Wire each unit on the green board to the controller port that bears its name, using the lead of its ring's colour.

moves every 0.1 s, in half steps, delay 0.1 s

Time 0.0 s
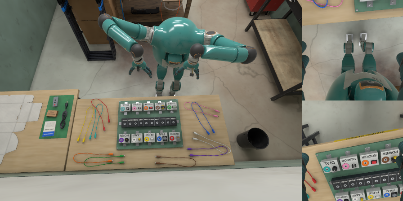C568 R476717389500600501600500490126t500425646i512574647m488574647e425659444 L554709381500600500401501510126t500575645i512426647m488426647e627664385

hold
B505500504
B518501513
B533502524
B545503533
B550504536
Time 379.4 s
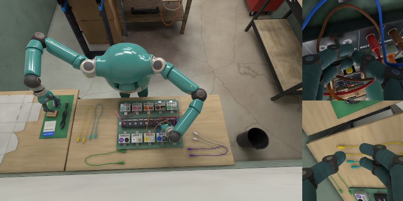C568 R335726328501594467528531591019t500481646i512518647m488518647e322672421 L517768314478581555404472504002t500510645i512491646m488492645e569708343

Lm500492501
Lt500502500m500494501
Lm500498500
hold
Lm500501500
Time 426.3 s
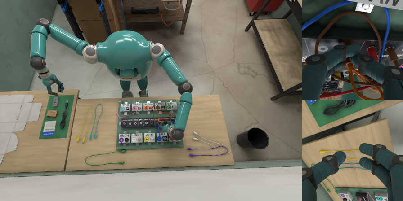C568 R333726358501594467528531591019t500481646i512518647m488518647e321672450 L518770313471583547405481476000t500504642i512502643m488485647e550711357

L498502501t500478486i500514491
L500500500t500487493i500505496m500519492
L500500500t500503501i500491502m500507498
L500498500t500512503i500483503m500499499
L500492500t500513503i500484503m500499499
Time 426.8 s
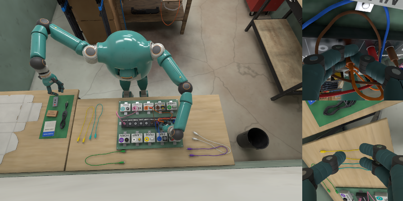C568 R333726358501594467529531591019t500481646i512518647m488518647e321672450 L518770313471583547405481476000t500507643i512498643m488485647e550711358

L500486500t500512503
L500482500t500506501m500499500
L500482500t500501501
L498488501t500498500m500500501
hold
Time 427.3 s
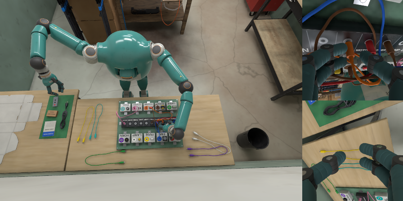C568 R333726358501594467529531591019t500481646i512518647m488518647e321672450 L518766313471584547405481475018t500519646i512484646m488484646e550710358

hold
hold
L501500502500506506500t500499499
L501500504499514511500t500495498i500503499m500504498
L501502504500518513500t500498500i500502501m500502500
L501502504500516513500t500495498i500503499m500505498
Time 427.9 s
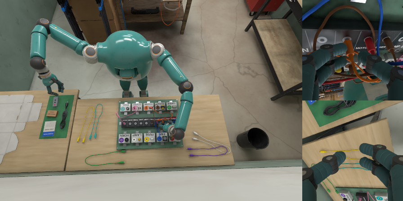C568 R333726358501594467529531591019t500481646i512518647m488518647e321672450 L518766313470582548405477480014t500516645i512484646m488485647e550710358

L501500502501510508500t500490496i500507497m500508497
Lt500501500i500500501m500499500
Lt500504502i500498501
Lt500502503i500500502m500499502
Li500504500m500502501
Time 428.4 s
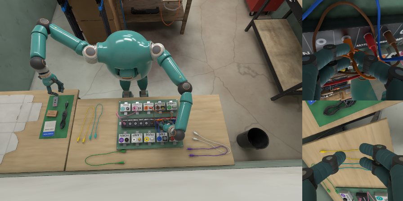C568 R333726358501594467528531591019t500481646i512518647m488518647e321672450 L518766314469581551405471488007t500512644i512487646m488488645e549711357

Lt500496500
Lt500495500i500505500m500504500
Lt500495500i500505500m500504500
Lt500495500i500505500m500504500
Lt500495500i500505500m500505500
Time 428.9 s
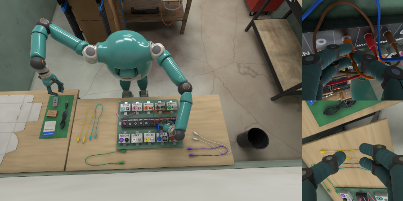C568 R333726358501594467528531591019t500481646i512518647m488518647e321672450 L518766314469581551405471488000t500508645i512492647m488491646e549711357

Lt500500499i500505500m500499500
Lt500499499i500501499m500501499
Lt500493497i500505498m500506498
Li500504498
L500502500m500506498
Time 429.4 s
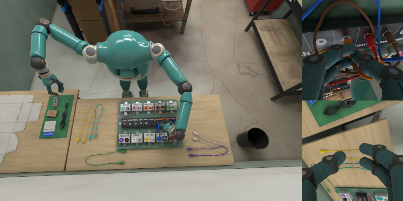C568 R333726358501594467528531591019t500481646i512518647m488518647e321672450 L518766314469581551405471488000t500505645i512497646m488493647e549711357

L500508500
L500516500t500495498
L500520500t500494497i500505498m500503499
L501524502t500495497i500504498m500502499
L503524501
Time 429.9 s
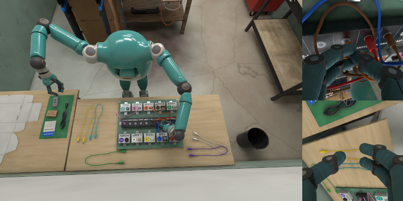C568 R333726358501594467529531591019t500481646i512518647m488518647e320672450 L517767314469580551405471488000t500506646i512497646m488498644e549712357

L504524501t500493497m500499501
L506520500
L503510501
L501494502t500492497i500504499m500499502
L499482503i500504498m500500501
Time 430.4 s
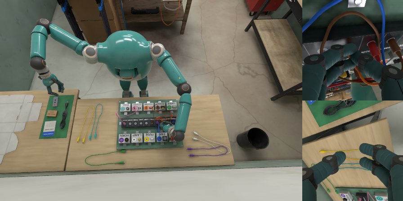C568 R333726357501594467528531591019t500481646i512518647m488518647e321672450 L518770313469580551405471488000t500505645i512497646m488499644e548713357

L499484503t500498498i500500499m500497501
Lt500507500i500492500m500490501
Lt500513500i500487500m500486501
Lt500513501i500487501m500487502
Lm500492501
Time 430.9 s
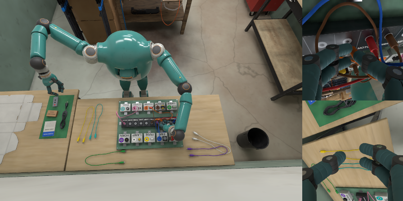C568 R333726358501594467529531591019t500481646i512518647m488518647e321672450 L518767314469581551405471488007t500512645i512489646m488488646e549712357

hold
hold
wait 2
L494494496t500497499i500503499m500502499
L491488492t500491497i500507498m500506498
L494492494t500495500i500505500m500505500
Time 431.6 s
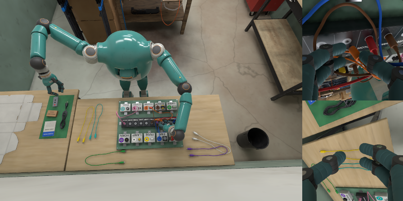C568 R333726358501594467528531591019t500481646i512518647m488518647e321672450 L518767313469581551405471488018t500518646i512483647m488483647e548712357

Lt500497501i500504501
L500500500t500498501i500503501m500503501
Lt500496500i500505500m500504500
Lt500495500i500506500m500505500
Lt500496500i500506500m500505500
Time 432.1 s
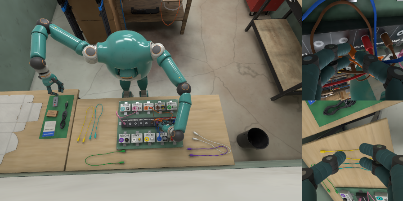C568 R333726358501594467528531591019t500481646i512518647m488518647e321672450 L517766313469580551405471488005t500511645i512490647m488489647e547711356

Lt500496500i500505500m500505500
Lt500496500i500506500m500505500
Lt500494497i500506497m500505498
Lt500487494i500510495m500510496
Lt500490496i500507496m500507497
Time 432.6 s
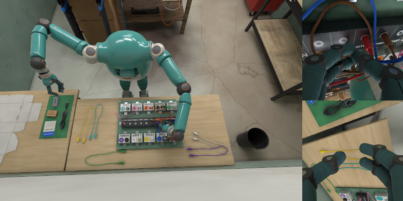C568 R333726358501594467528531591019t500481646i512518647m488518647e321672450 L517766313469581551405471488000t500506645i512497647m488495647e547711356

hold
Lt500499500i500501500m500501500
Lt500501500i500500499m500499500
Lt500500499i500500499m500500499
Lt500499500m500501500
Lt500500499i500499500m500499500
Lt500504500i500496500m500496500
Lt500509500i500492500m500492500
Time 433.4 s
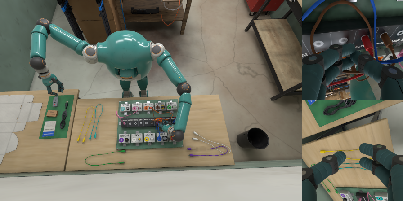C568 R333726358501594467529531591019t500481646i512518647m488518647e321672450 L517766313469581551405471488000t500505645i512495646m488495647e547711356

Lt500510501i500491500m500491500
hold
hold
Lt500501500
hold
L498500501
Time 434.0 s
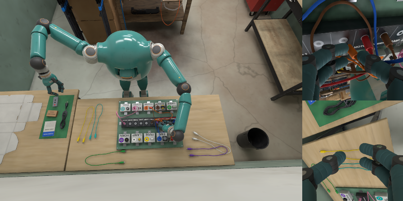C568 R333726358501594467529531591019t500481646i512518647m488518647e321672450 L517766313469581551405471488012t500515646i512486646m488486646e547711356

L497500503t500499500
Lt500495500i500504500m500505500
L501500502
Lt500495500i500504500
Lt500495500i500504500m500505500
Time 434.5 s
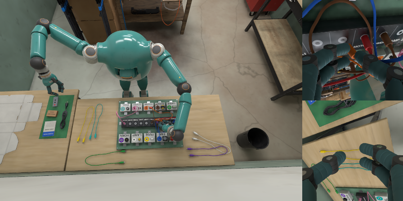C568 R333726358501594467529531591019t500481646i512518647m488518647e321672450 L516766313469581551405471488005t500511646i512489646m488489647e548711356

Lt500495500i500504500m500505500
Lt500495500i500504500m500505500
Lt500495500i500504500m500505500
Lt500497498i500502499m500502499
Lt500491496i500507498m500507497
Lt500494497i500505498m500506498
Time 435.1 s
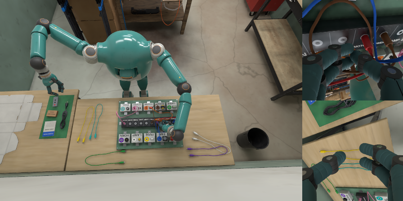C568 R333726358501594467529531591019t500481646i512518647m488518647e321672450 L516766313469581551405471488000t500503645i512495646m488496646e548711356

Lt500497499i500503499m500504499
Lt500499499i500501499m500502499
Lt500504500i500496500m500497500
Lt500509500i500492501m500492500
Lt500510500i500491501m500491500
hold
Li500497500
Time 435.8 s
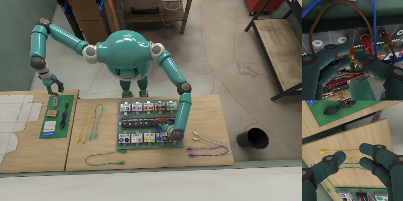C568 R333726358501594467528531591019t500481646i512518647m488518647e321672450 L516766313469581551405471488007t500512645i512488647m488489646e548711356

Lm500498500
hold
L499500503
Li500501500m500501500
L499500503t500496500i500505500m500505500
hold
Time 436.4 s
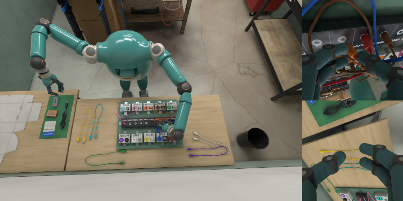C568 R333726358501594467529531591019t500481646i512518647m488518647e321672450 L516766314469581551405471488011t500515645i512487647m488487646e548711357

Li500505500m500505500
Lt500496500i500505500m500505500
Lt500496500i500505500m500505500
Li500505500m500505500
Lt500496501i500506500m500505500
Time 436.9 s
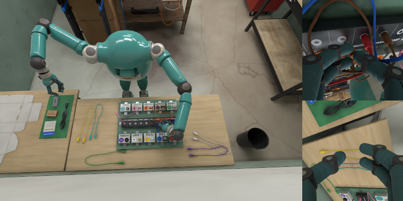C568 R333726358501594467528531591019t500481646i512518647m488518647e321672450 L516766314469581551405471488000t500509645i512494647m488494647e548711357

Lt500496501i500505500m500505500
Lt500495500
Lt500499499i500499499m500500499
Lt500487493i500511495m500511495
Lt500490495i500508496m500508496
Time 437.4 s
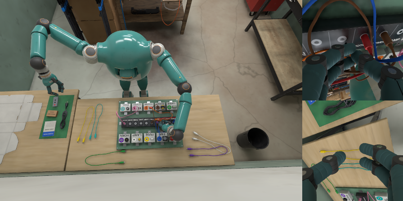C568 R333726358501594467529531591019t500481646i512518647m488518647e321672450 L516766314469581551405471488000t500506646i512496647m488497647e548711357

Lt500502498i500497499m500497499
Lt500513500i500485500m500485500
Lt500516500i500482500m500482500
hold
Li500492500
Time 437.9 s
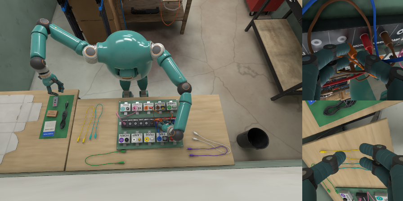C568 R333726358501594467529531591019t500481646i512518647m488518647e321672450 L516766314469581551405471488015t500517645i512485646m488485646e548711357

Lm500497500
hold
L500494500e501488502
L500482500
L500480500
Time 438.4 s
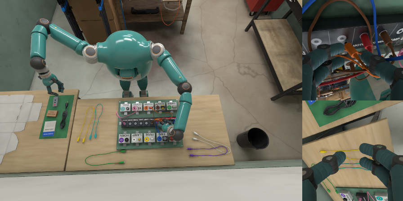C568 R333726358501594467529531591019t500481646i512518647m488518647e321672450 L516765314469581551405471488024t500521645i512480646m488480646e548710357

hold
hold
hold
L500500500500498500500
L498500501501492496500t500498500i500501500m500501500
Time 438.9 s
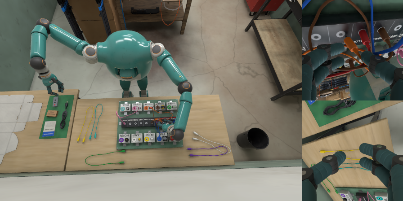C568 R333726358501594467528531591019t500481646i512518647m488518647e320672450 L516763314469581551405471488024t500521645i512480646m488480646e549709357

L496500501503484489500t500492497i500506498m500506498
L496500499505478484500t500498500i500502500m500501500
L495500497507476483500t500492497i500507498m500507498
L494500500506474481500t500502502i500500501m500500501
L494500500506474481500t500496499i500504499m500504499
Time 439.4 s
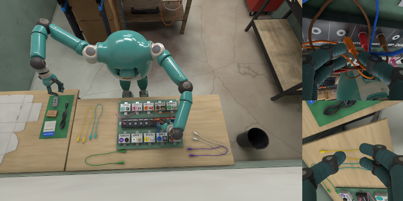C568 R333726358501594467529531591019t500481646i512518647m488518647e320672450 L515763314470582549406484470013t500515643i512485645m488485645e549708357

L496500499506474481500t500503502i500498501m500498501
L493502498506474481500t500503501i500498501
L493502498506476481500
L496504499505478484500t500502501
L499510503503486491500
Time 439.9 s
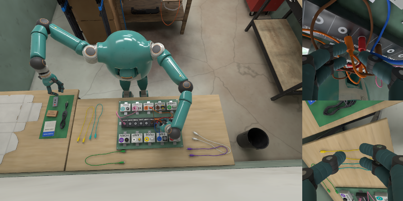C568 R333726358501594467529531591019t500481646i512518647m488518647e320672450 L513763313474584547415503448017t500518645i512483646m488484646e549706357

L503518503503492495500
L505522503
L505522503
L504514501
hold
